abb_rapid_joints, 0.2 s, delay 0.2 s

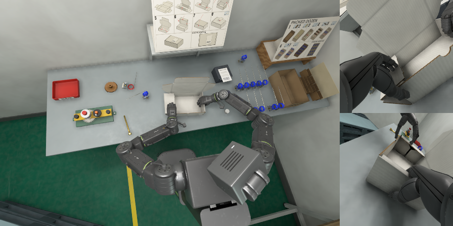R joints 47 44 -71 77 108 -53 -69, 482 -163 20, -8 13 -99, 17 98 11, 10, tips 14 29 104, 18 49 104, 3 55 104, -10 51 102, -24 53 92. L joints 32 40 -73 119 -10 -66 77, 458 68 77, 31 -11 -94, -94 13 -33, 62, tips 13 -1 104, 18 -77 105, 4 -73 104, -11 -78 102, -23 -79 90. Torso joints 882. Base. Camera 142 246 1133, 27 -14 -95, -16 -98 9
T_ROB_R: MoveAbsJ [46.9,44.2,-70.9,77.1,108.2,-52.6,-68.8], vmax, fine, tool0;
T_ROB_R: g_MoveTo 9.7;
T_ROB_R: Set_thumb [13.9,29.4,104.2];
T_ROB_R: Set_index [17.6,48.9,103.6];
T_ROB_R: Set_middle [3.2,54.6,103.8];
T_ROB_R: Set_ring [-10.5,51.2,101.7];
T_ROB_R: Set_little [-23.9,53.3,92.0];
T_ROB_L: MoveAbsJ [32.4,39.7,-73.3,119.2,-10.3,-66.4,77.3], vmax, fine, tool0;
T_ROB_L: g_MoveTo 62.0;
T_ROB_L: Set_thumb [12.9,-0.6,104.4];
T_ROB_L: Set_index [17.7,-77.5,105.4];
T_ROB_L: Set_middle [4.1,-72.8,103.7];
T_ROB_L: Set_ring [-10.7,-78.0,102.0];
T_ROB_L: Set_little [-23.2,-79.1,89.7];
Set_torso [881.7];
Set_base [0.0,0.0,0.0];

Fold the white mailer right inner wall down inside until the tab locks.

T_ROB_R: MoveAbsJ [46.0,42.4,-70.8,73.4,110.0,-53.9,-70.2], vmax, fine, tool0;
T_ROB_R: g_MoveTo 0.0;
T_ROB_R: Set_thumb [14.5,45.0,98.9];
T_ROB_R: Set_index [17.6,47.9,102.7];
T_ROB_R: Set_middle [3.3,54.4,104.5];
T_ROB_R: Set_ring [-10.5,51.4,101.6];
T_ROB_R: Set_little [-22.7,52.9,91.9];
T_ROB_L: MoveAbsJ [32.7,39.4,-73.4,117.8,-7.8,-65.7,76.9], vmax, fine, tool0;
T_ROB_L: g_MoveTo 45.3;
T_ROB_L: Set_thumb [12.9,-0.7,104.4];
T_ROB_L: Set_index [17.7,-77.9,105.4];
T_ROB_L: Set_middle [3.3,-55.9,104.0];
T_ROB_L: Set_ring [-10.6,-78.2,101.9];
T_ROB_L: Set_little [-23.1,-79.2,89.7];
Set_torso [879.5];
